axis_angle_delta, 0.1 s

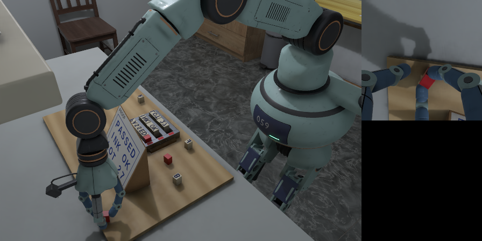R 646 17 844, 11 21 -97, -43 -87 -24, 26, tips 0 -25 146, 15 9 147, -16 10 147. Base. Camera 723 435 1429, -45 -64 -62, -82 58 0

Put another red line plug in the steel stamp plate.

position: -1.3 0.8 0.9; rotation: 0.19 0.30 0.93 0.4; gripper: 1.1; thumb: 0.0 0.0 0.0; index: -0.8 -0.1 -0.3; middle: 0.7 -0.1 -0.3
base: 0.0 0.0 0.0
